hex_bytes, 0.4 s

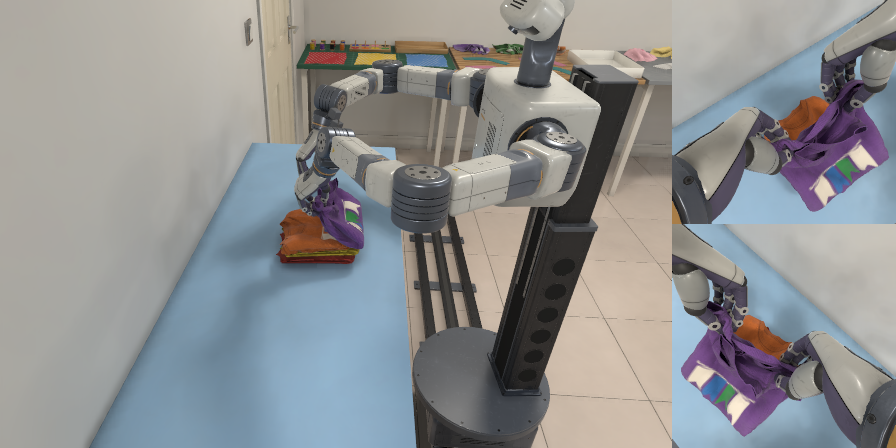R -42 638 1193, 33 92 -20, -92 27 -28, 5, tips 16 39 123, 21 58 124, 4 60 125, -13 55 121, -27 57 110. L -36 638 1067, 30 92 24, 95 -26 -18, 1, tips 16 -42 122, 21 -58 125, 4 -58 125, -13 -54 122, -27 -56 109. Base. Camera 816, 0 55 84, 100 -1 0

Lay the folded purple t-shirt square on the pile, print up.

7A3900865854813846FFF8008008008008008008008008008008008008008008007BC70686D7B882979BFFF800800800800800800800800800800800800800800800800800800
